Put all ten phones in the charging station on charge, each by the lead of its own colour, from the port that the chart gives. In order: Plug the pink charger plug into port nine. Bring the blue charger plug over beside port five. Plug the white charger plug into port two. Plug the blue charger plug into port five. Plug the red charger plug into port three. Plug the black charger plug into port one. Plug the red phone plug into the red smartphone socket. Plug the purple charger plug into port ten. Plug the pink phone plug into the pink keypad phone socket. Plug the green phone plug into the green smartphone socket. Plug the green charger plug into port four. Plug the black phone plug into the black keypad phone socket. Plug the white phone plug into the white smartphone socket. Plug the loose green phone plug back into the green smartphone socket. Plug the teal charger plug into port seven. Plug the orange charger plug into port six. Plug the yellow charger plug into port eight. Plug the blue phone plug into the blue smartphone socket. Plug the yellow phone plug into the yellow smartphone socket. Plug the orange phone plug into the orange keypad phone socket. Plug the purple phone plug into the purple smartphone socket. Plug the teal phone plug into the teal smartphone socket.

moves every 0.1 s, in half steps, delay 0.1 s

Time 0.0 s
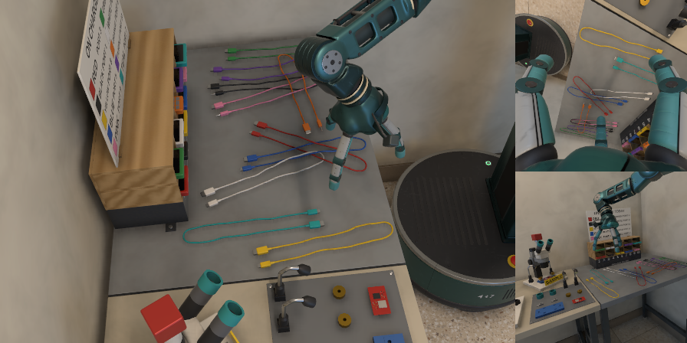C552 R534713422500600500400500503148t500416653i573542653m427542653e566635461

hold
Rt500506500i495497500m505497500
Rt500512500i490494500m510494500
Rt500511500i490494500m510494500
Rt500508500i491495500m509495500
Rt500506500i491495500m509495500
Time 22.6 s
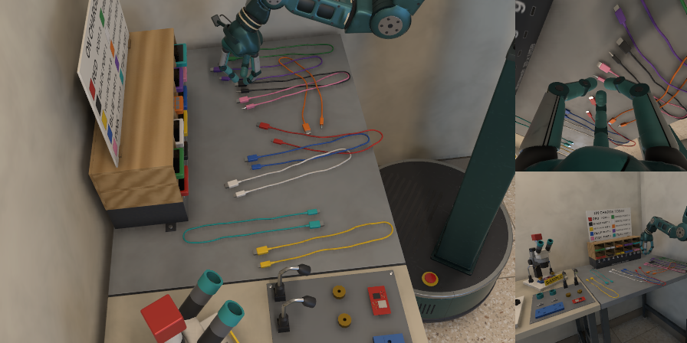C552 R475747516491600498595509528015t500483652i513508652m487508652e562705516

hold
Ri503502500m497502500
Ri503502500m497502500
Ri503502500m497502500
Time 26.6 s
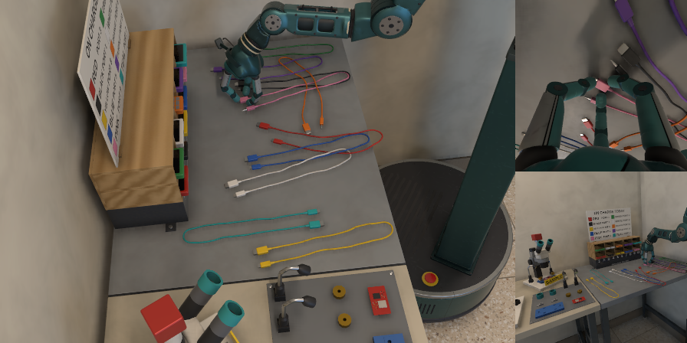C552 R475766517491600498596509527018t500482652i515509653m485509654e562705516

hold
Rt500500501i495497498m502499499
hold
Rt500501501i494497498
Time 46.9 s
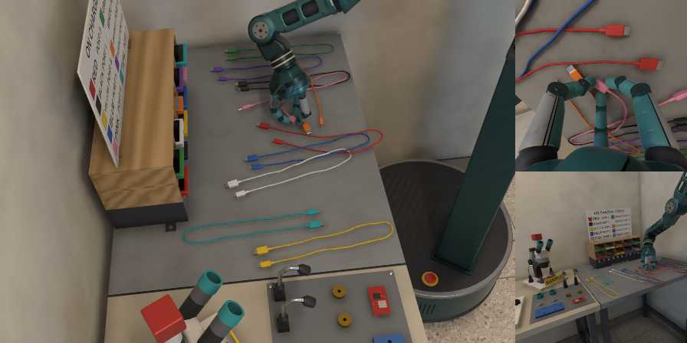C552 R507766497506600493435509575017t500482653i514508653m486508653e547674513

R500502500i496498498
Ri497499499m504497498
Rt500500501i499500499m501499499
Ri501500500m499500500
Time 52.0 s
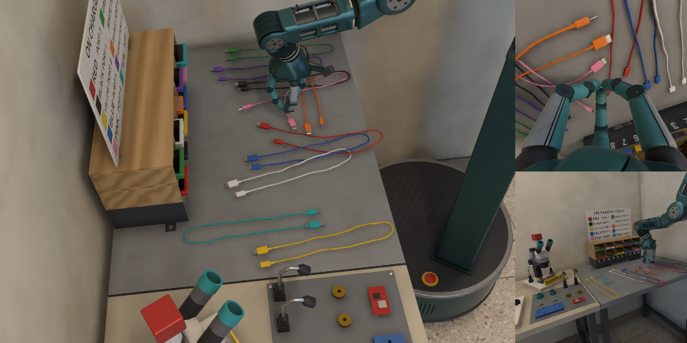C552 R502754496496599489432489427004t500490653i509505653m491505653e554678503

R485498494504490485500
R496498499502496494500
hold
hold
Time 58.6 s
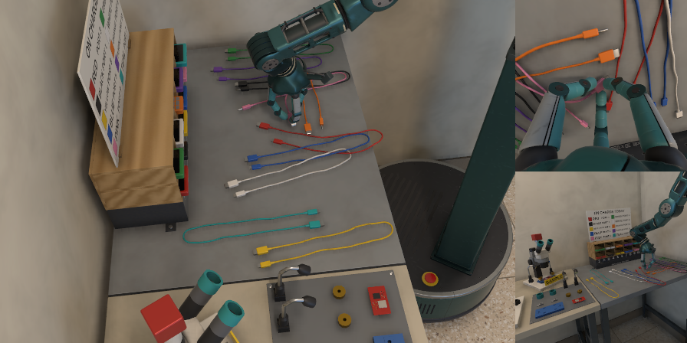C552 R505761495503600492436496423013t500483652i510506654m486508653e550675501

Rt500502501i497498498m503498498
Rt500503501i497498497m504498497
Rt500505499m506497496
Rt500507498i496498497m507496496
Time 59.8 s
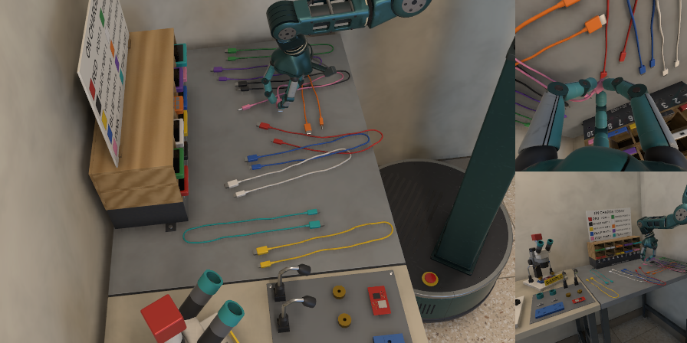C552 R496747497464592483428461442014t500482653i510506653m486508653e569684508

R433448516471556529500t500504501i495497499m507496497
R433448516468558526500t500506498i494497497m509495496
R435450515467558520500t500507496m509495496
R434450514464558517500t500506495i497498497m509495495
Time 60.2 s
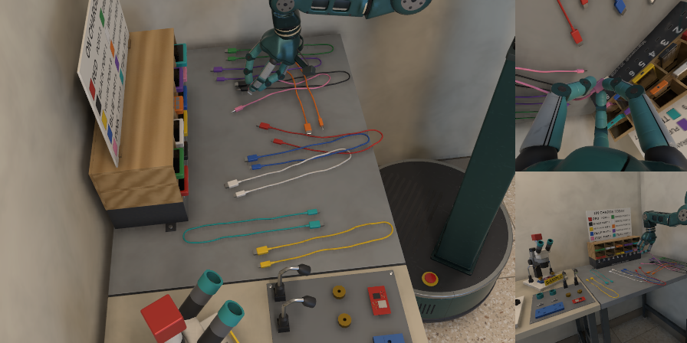C552 R481735501439578485423438486012t500483655i509505654m487508653e567684511

R434450514461558512500
R433450516460556508500
R429448517459556505500
R423446516456554500500
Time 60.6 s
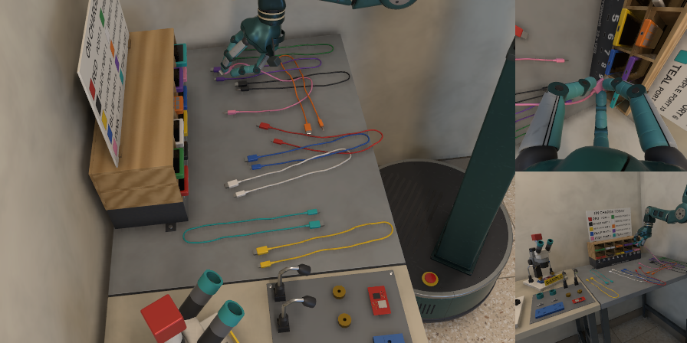C552 R466724504429570493433435535012t500482653i510506653m487507652e559681513

R418446516458550492500
R412450517461546485500
R418466512467538476500
R438486507478524469500
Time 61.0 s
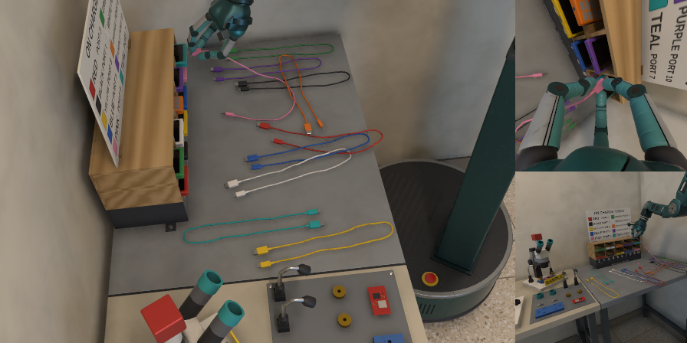C552 R448714507433574497449456574012t500482653i510506653m487507652e541669517

R456500502486512467500
R469508500491504473500
R482508499497502482500
hold
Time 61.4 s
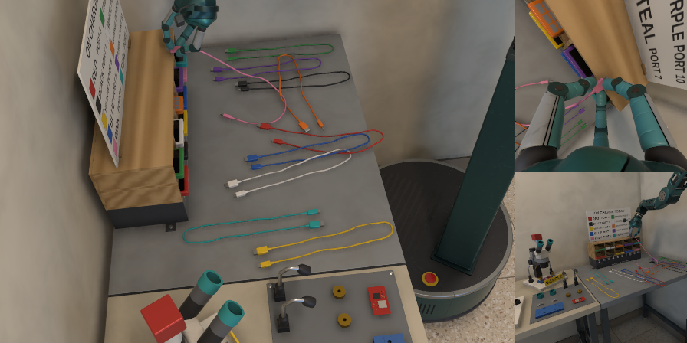C552 R439714508450586495448474582012t500482653i510506653m487507652e524650519

hold
hold
hold
hold
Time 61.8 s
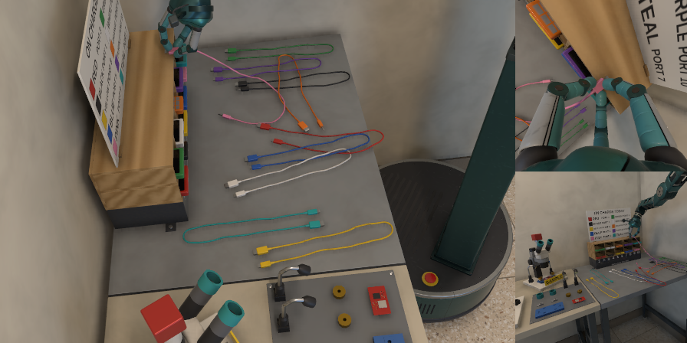C552 R439715508451587496448475582012t500482653i510506653m487507652e523650519

hold
Re500510500
R500498500e502522501
Re502532501
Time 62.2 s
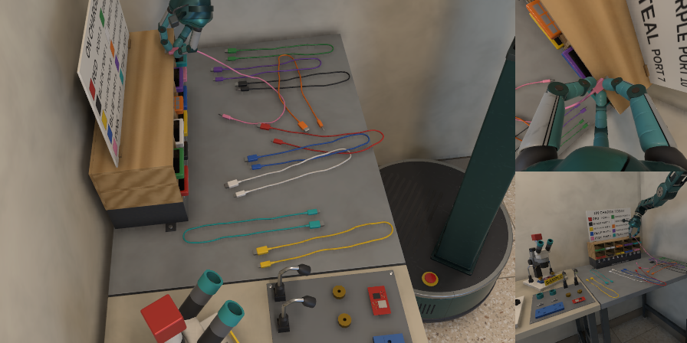C552 R439715508451587495448475582012t500482653i510506653m487507652e524652519

Re502536501
Re502540501
Re500540500
Re498538499
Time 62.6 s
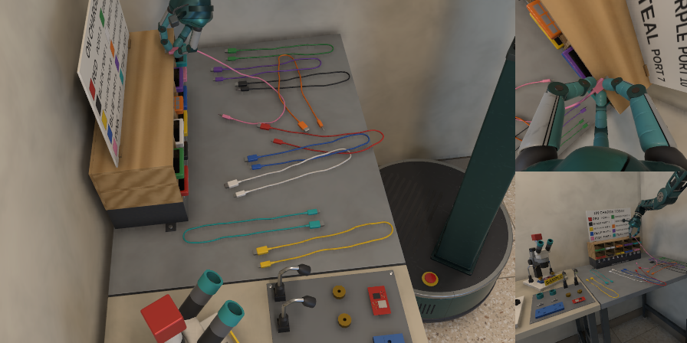C552 R439715508451587495448475582012t500482653i510506653m487507652e524660519

Re498536501
Re496534501
Re496532501
R500500500e496532501
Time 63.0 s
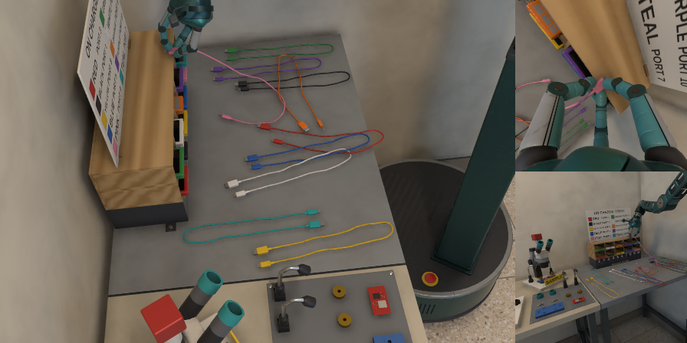C552 R439715508451587495448475582012t500482653i510506653m487507652e524667519

Re494530500
Re494524500
R500500500e496516501
Re498510501
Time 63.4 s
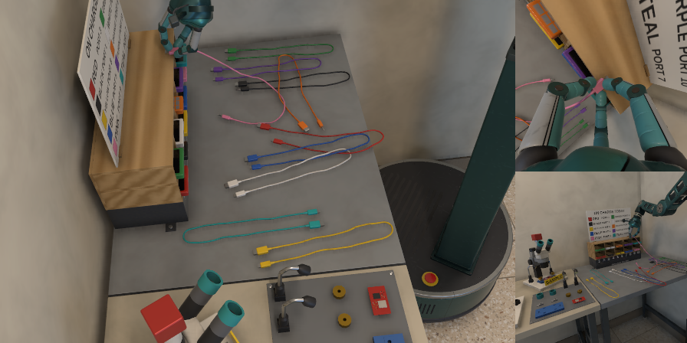C552 R439715508451587496448475582012t500482653i510506653m487507652e523673519

hold
hold
hold
hold
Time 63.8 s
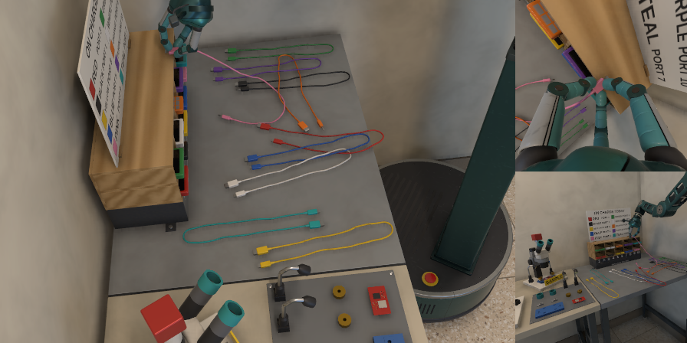C552 R439715508451587495448475582012t500482653i510506653m487507652e523673519

hold
hold
hold
hold
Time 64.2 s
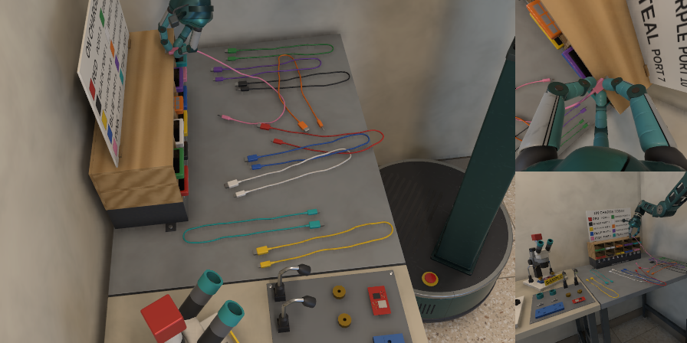C552 R439715508451587495448475582012t500482653i510506653m487507652e523673519

hold
hold
hold
hold
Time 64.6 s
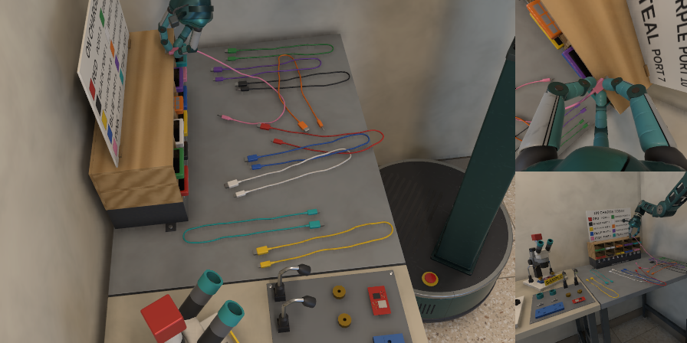C552 R439715508451587495448475582012t500482653i510506653m487507652e523673519

hold
hold
hold
hold
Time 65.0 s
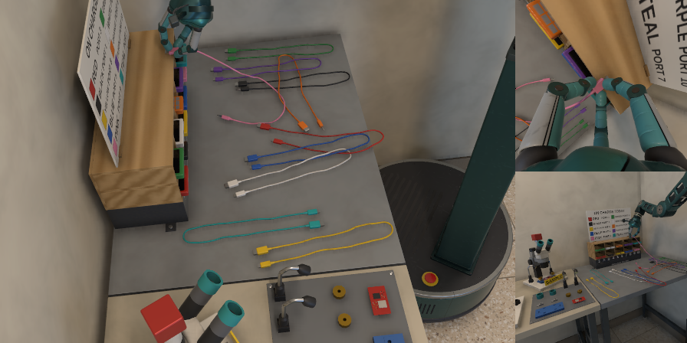C552 R439715508451587495448475582012t500482653i510506653m487507652e523673519

hold
hold
hold
hold
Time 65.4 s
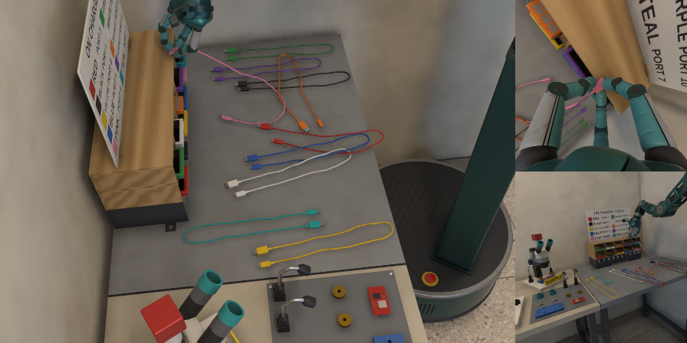C552 R439715508451587495448475582012t500482653i510506653m487507652e523673519

hold
hold
hold
hold
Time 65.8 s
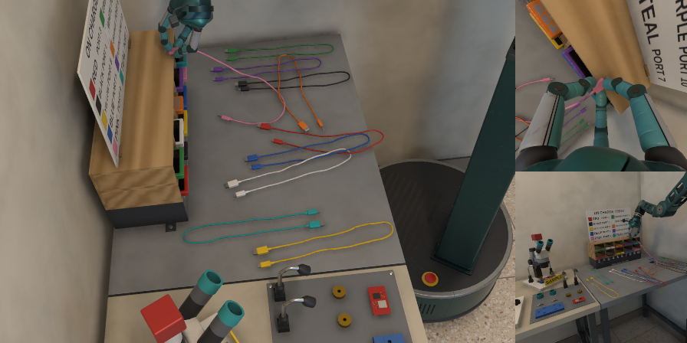C552 R439715508451587495448475582012t500482653i510506653m487507652e523673519

hold
hold
hold
hold
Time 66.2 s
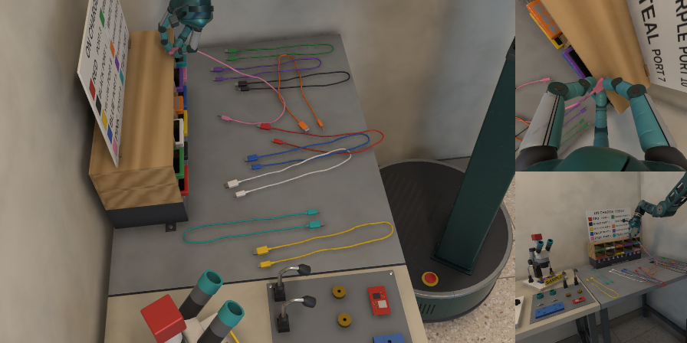C552 R439715508451587495448475582012t500482653i510506653m487507652e523673519

hold
hold
hold
hold
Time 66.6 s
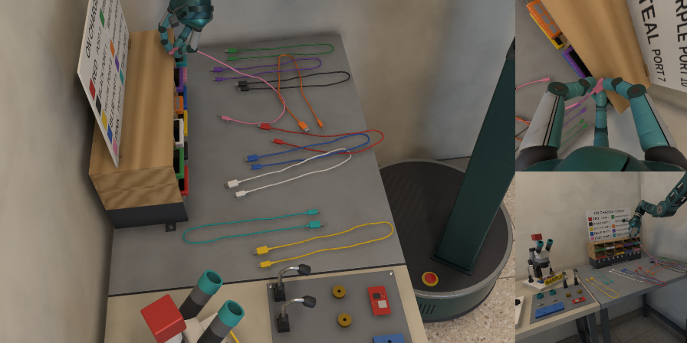C552 R439715508451587495448475582012t500482653i510506653m487507652e523673519

hold
hold
hold
hold
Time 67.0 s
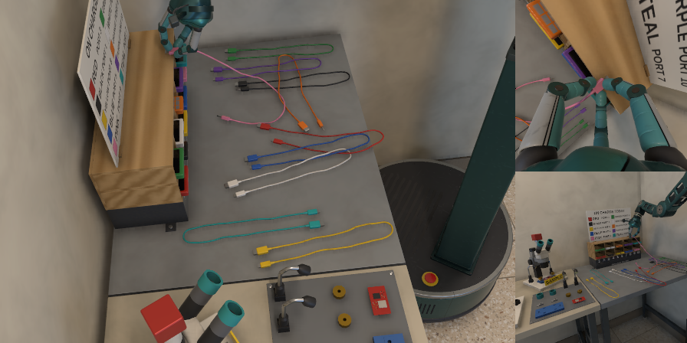C552 R439715508451587495448475582012t500482653i510506653m487507652e523673519

hold
hold
R498504499t500503500i498499499m501499500
R498508501498500501500t500505499
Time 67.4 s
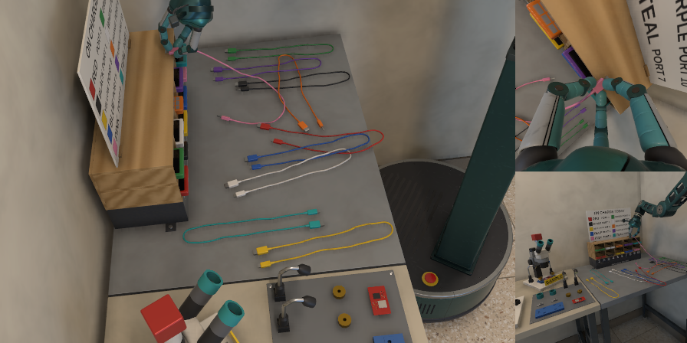C552 R439715508451587495448475582012t500482653i510506653m487507652e523673519

R498508501t500507499i497498498m503499500
R500508500t500508498i496497498m505497499
R500506500t500509496i494497497m505497498
Rt500509495i493496496
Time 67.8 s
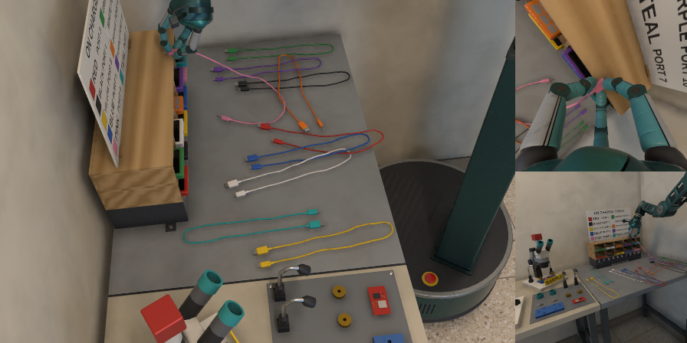C552 R439716508450586495448475582013t500484654i510506653m486508654e523674519

hold
Rt500500499i498499499
Rt500495498i497498498m498501500
Ri496498498m496502500
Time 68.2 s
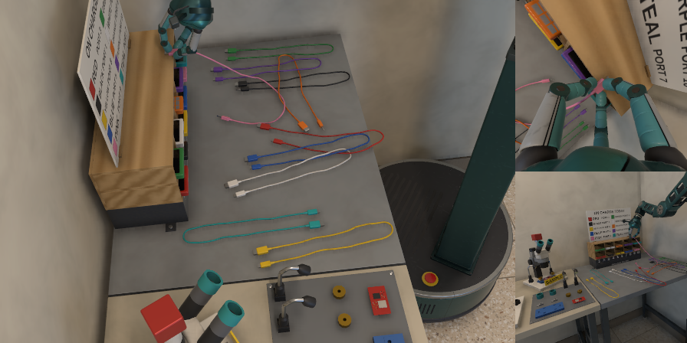C552 R439716508450586495448475582014t500482652i510506653m486508653e523674519

Rt500495499i495497498m495503501
Rt500496501i495497498
Rt500499501i495497498m501500500
Rt500501501
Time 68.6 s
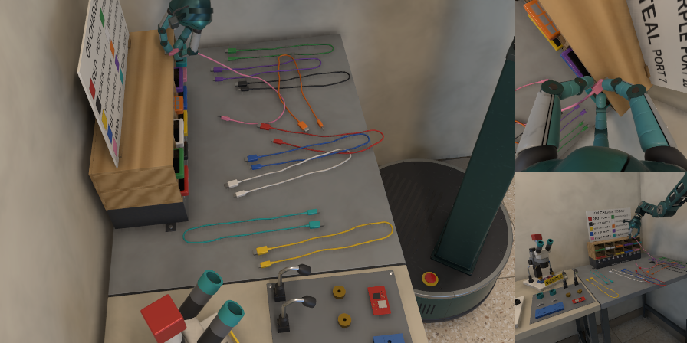C552 R439716508450586494448475582018t500478652i509505652m483510654e523674519

hold
Ri496497499m502499500
Rm503498500
Rm504497499
Ri496498498m505497499
Ri497498498m505497498
Ri499499498m505497497
Rt500506500i500500498m509495496
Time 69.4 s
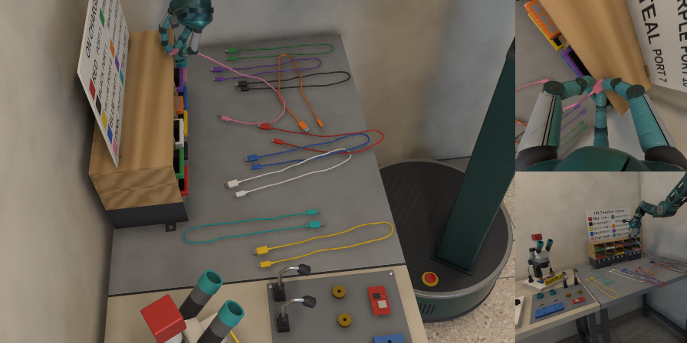C552 R439716508450586495448475582016t500478652i509505653m485509654e523674519

Rm509495496
Ri498499499
Rt500505499i496498499
Rt500507498i495497499
Rt500508497i496498500
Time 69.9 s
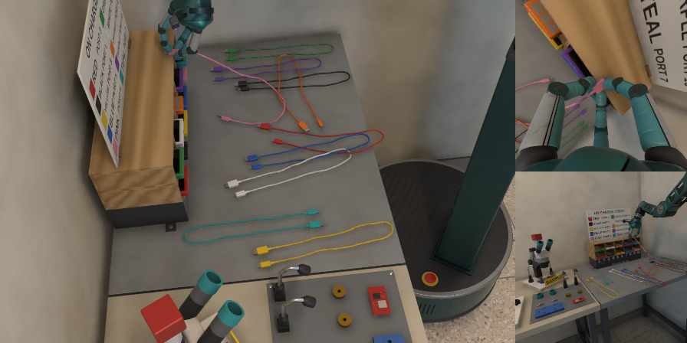C552 R439716508450587495448475582013t500482653i510506653m487508653e523674519

Rt500510496
Rt500510495i495497499
Rt500511494
hold
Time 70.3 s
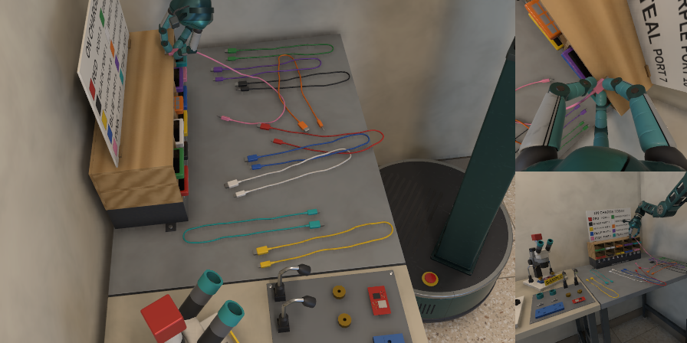C552 R439716508450586494448475582012t500484653i510505654m486508654e523674519

hold
R500498500
R504492501500500500500
R514490502499500504500
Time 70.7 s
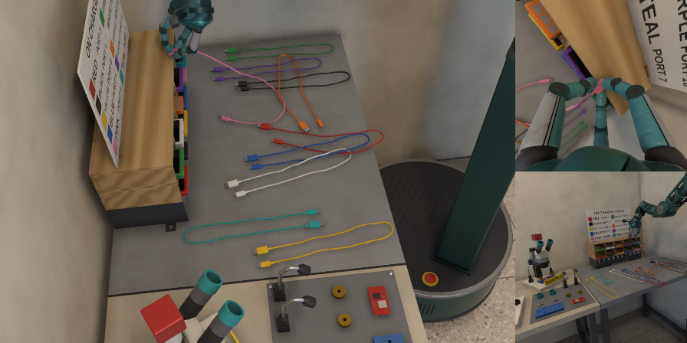C552 R439715508450587495448475582012t500484652i509505654m486508654e523674519

R526494505499500510500t500500501i502501499
R536504506499500525500t500499501i504502500
R536516504497500541500t500500501i504502500
R529534502493500554500t500503499i502501499
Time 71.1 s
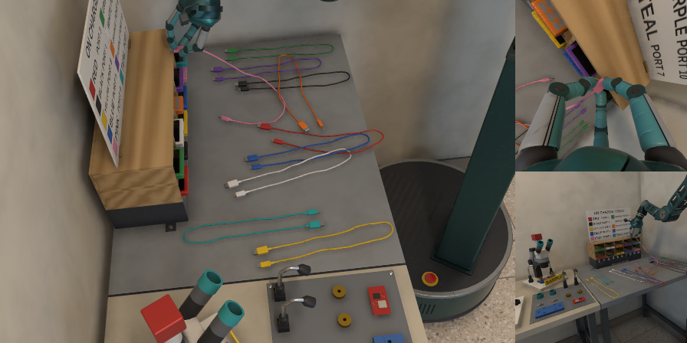C552 R444715509439579494452469582014t500481654i511506653m488507653e535689520

R518546501493500562500t500507497i499499499
R512550501494500567500t500510495i497498499
R504544499495500563500
R488528499497500541500
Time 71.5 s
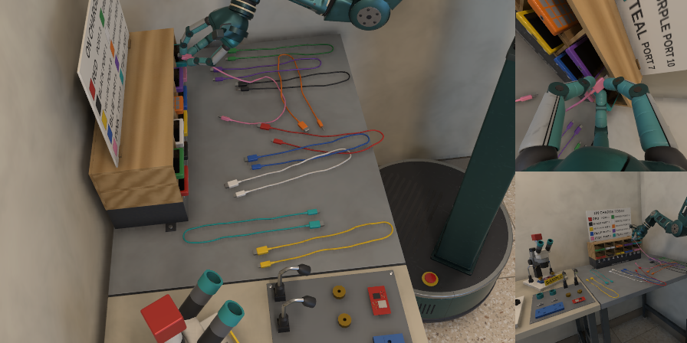C552 R447723509411545490469456584013t500482653i511506653m488507653e558705518

R472512496t500503499i497498500
R471500494t500504499
R484498498500500500500t500506498i495497499
R496492499t500508497i495497498
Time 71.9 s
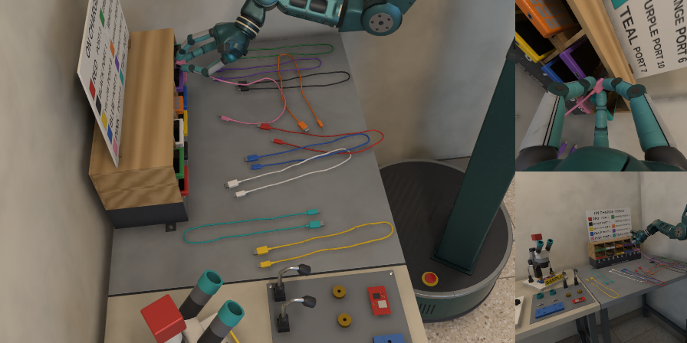C552 R443725508406534490474453584012t500481654i509505653m488507653e557704518

R500488500t500511495i496497497
R502486501t500512494i498499498
R504488501
R506486502
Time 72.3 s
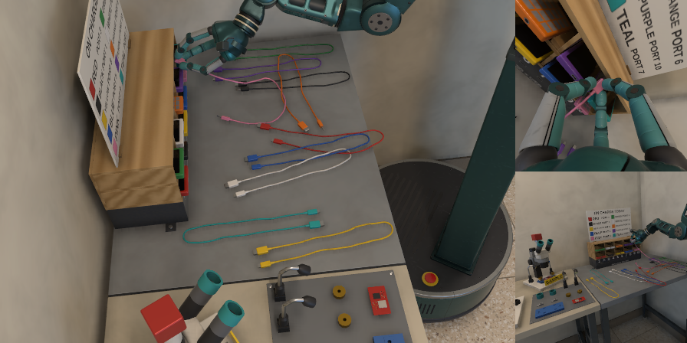C552 R443723508406534490474453584011t500484652i508505653m486508654e557704518

R506484502t500500501i501501500
R506484502
R504486501t500500501
Rt500503499
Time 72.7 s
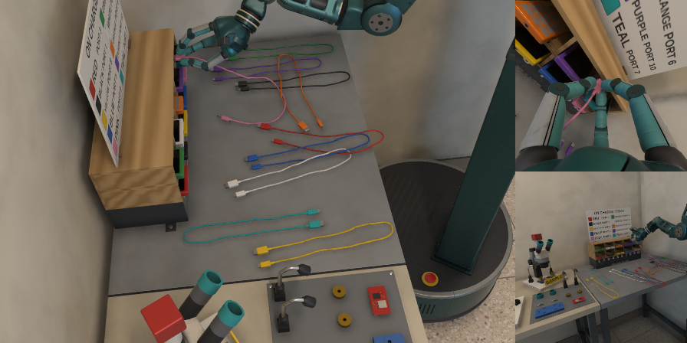C552 R444719508406534490474453584012t500481654i508505652m488507653e558704518

Rt500506497
R504502499t500509495
R508504500
hold
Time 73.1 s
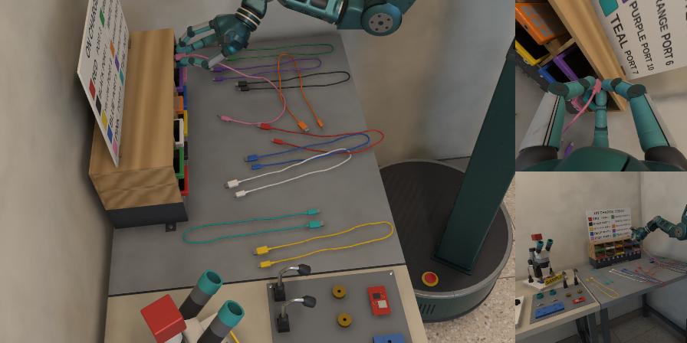C552 R445720508406534490474453584011t500483653i509505652m487507653e558705518

Rt500503499
Rt500504499
R500502500t500505499
Rt500507498
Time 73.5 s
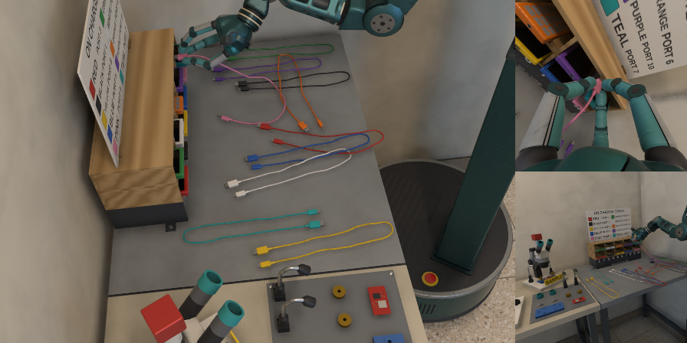C552 R445720508406534490474453584012t500482653i509505652m487507653e559705518

Rt500509497
R502500501t500511496
R519504505499502502500
R544512514501502504500
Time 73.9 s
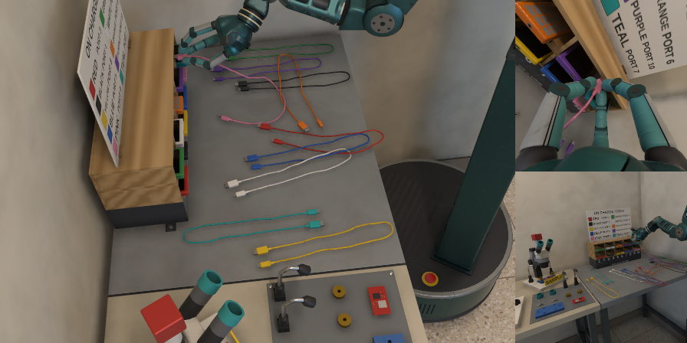C552 R446720508406533490474453585011t500484653i509505652m486508654e560706518

R544534529501504504500
R522560539502504501500
R505586535
R497600518501500496500
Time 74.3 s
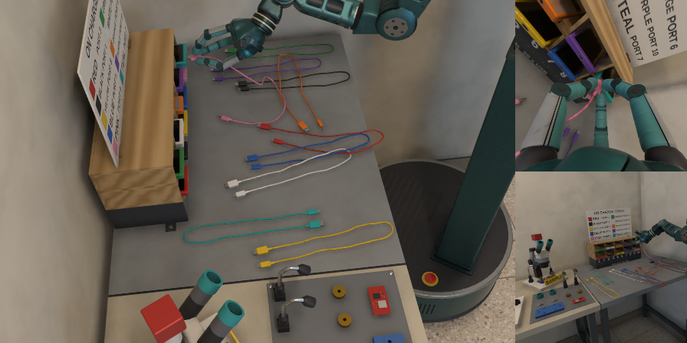C552 R452729515406532493477452585011t500485653i509505652m485508654e567708519

R496606505500498494500
R494600498501496490500
R488586499501498490500
R478562498499498489500
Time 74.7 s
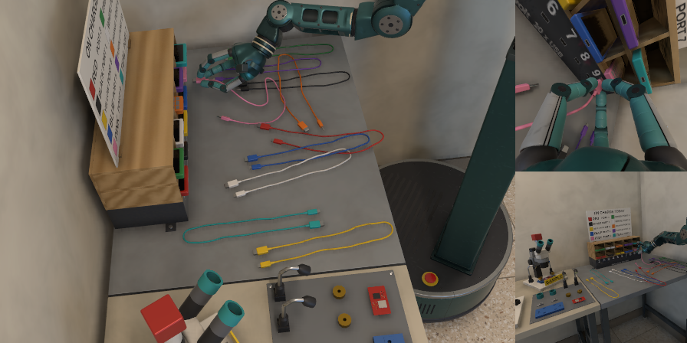C552 R451751516407537491474453584011t500485653i509505652m485509654e561706521

R480538498498498491500
hold
hold
hold
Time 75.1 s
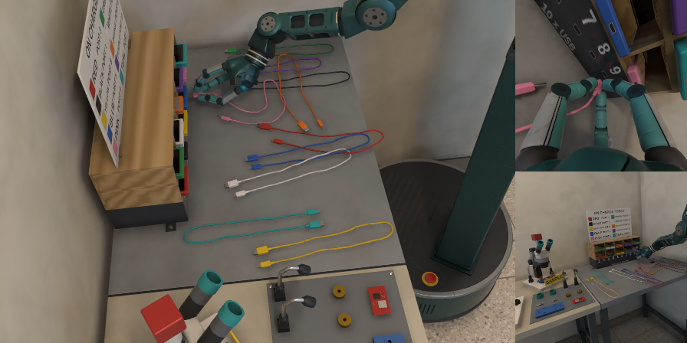C552 R448758515409540490471455584011t500485653i509505652m485509654e556703522

hold
hold
Rt500498499i503502500
R498500499t500497498
